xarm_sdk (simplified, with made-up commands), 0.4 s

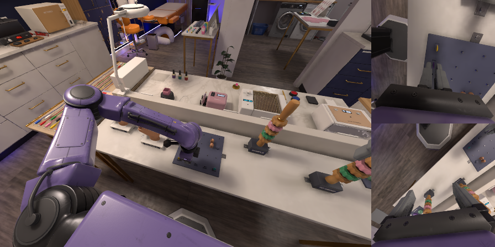R 320 -300 395, 0 0 -100, 50 87 0, 94. L 373 103 41, 0 0 -100, 100 4 0, 13. Base. Camera 123 26 617, 61 22 -76, 34 -94 0
right.set_servo_cartesian([319.7, -299.6, 394.8, 180.0, 0.0, 150.0])
right.set_gripper_position(850)
left.set_servo_cartesian([372.5, 103.3, 40.5, 180.0, 0.1, 92.4])
left.set_gripper_position(113)
base.move(0.0, 0.0, 0.0)

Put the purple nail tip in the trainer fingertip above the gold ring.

right.set_servo_cartesian([319.7, -299.4, 394.8, 180.0, 0.0, 150.0])
left.set_gripper_position(0)
